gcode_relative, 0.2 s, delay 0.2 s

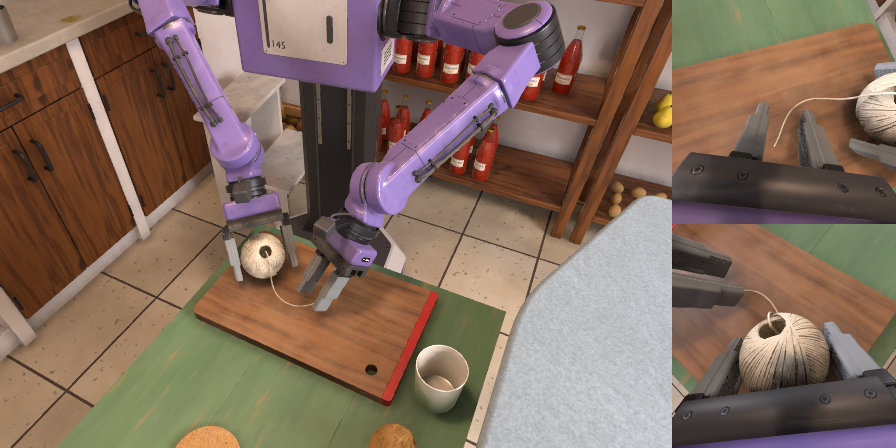R 594 107 42, 51 41 -76, 63 -78 0, 86. L 627 210 44, 51 -35 -78, -57 -82 -1, 35. Camera 1094 419 686, -68 -25 -69, -33 94 -1

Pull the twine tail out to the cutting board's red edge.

T1 G91 G1 X0.2 Y0.2 Z0.8 A0.0 B0.0 C0.0 S81.2
T2 G91 G1 X0.0 Y0.0 Z0.0 A0.0 B-0.1 C0.1 S30.2
